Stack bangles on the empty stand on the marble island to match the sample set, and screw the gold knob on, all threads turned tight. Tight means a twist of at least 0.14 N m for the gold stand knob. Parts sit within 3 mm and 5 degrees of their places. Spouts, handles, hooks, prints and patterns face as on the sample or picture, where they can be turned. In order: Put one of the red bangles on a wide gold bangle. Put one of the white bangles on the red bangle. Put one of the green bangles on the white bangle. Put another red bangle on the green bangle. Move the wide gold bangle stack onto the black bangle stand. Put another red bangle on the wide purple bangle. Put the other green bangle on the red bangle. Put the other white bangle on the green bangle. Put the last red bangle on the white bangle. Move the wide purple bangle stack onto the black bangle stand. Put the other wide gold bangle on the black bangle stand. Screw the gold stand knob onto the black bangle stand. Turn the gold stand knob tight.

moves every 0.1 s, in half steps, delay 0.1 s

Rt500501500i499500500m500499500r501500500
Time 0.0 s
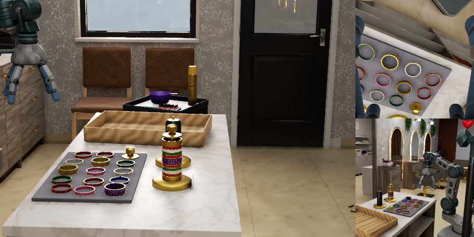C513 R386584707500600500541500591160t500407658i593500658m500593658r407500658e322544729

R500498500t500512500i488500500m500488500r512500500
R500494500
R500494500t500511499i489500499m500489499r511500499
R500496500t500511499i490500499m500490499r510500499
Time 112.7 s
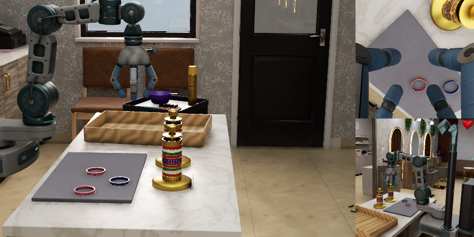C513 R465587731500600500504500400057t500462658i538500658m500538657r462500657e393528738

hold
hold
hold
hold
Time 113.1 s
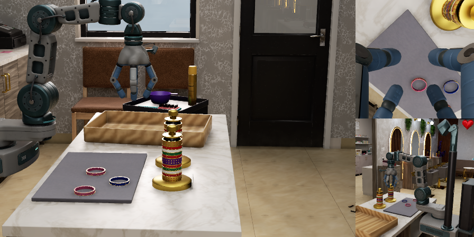C513 R465587731500600500504500400057t500462658i538500658m500538657r462500657e393528738

done
